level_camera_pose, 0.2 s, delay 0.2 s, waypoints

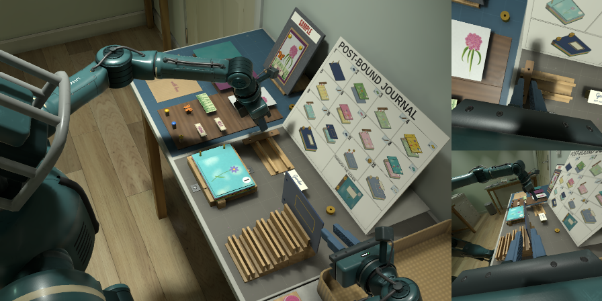R 216 850 608, -39 30 87, 91 0 41, 18. L 102 958 1047, 31 94 15, 40 1 -92, 13. Base. Camera 1021, 0 71 70, 100 0 0
R554712402461530587591500541018 L525739512531594515540501408013 B500500500

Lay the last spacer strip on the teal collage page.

L526742512532594514540500409028
